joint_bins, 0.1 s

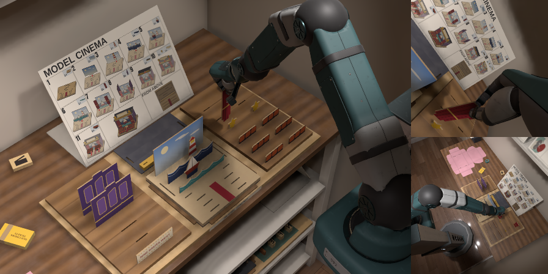R joints 106 49 98 -11 -25, -118 -618 193, -29 -9 -95, 7 -99 8, 0, tips 15 42 124, 16 55 125, 7 44 63. Torso joints 782. Base. Camera 780 316 1380, -45 -51 -73, -75 66 0

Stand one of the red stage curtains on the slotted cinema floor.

128 123 139 121 128 0 128 128 128 128 128 128 128 128 128 128 128 128 128
